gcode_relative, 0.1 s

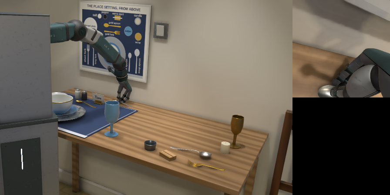R 335 -634 16, 10 34 -93, 6 -94 -34, 0, tips 15 38 125, 21 53 126, 4 52 126. Base. Camera -1250 168 583, 81 -50 -29, -51 -86 6

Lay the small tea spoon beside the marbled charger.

G91 G1 X-0.3 Y0.8 Z5.7
M100 (thumb) 1.0 5.7 -1.9
M100 (index) -1.0 -3.3 -1.8
M100 (middle) 0.0 -2.6 -0.7
